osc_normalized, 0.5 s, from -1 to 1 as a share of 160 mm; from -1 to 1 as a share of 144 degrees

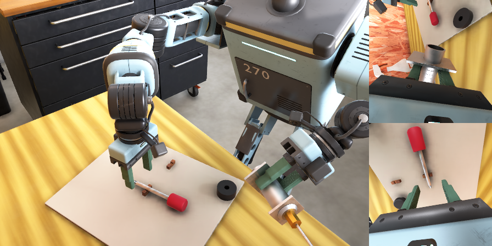R 633 -43 70, 1 1 -100, 99 16 1, 56. L 528 228 140, 71 -38 -59, -46 38 -80, 38. Base. Camera 947 381 648, -58 -51 -63, -66 75 -1

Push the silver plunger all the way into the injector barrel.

[-0.039, -0.032, -0.231, 0.000, 0.000, 0.000, 0.52, 0.002, 0.000, -0.005, 0.000, 0.000, 0.000, 0.48, 0.000, 0.000, 0.000]
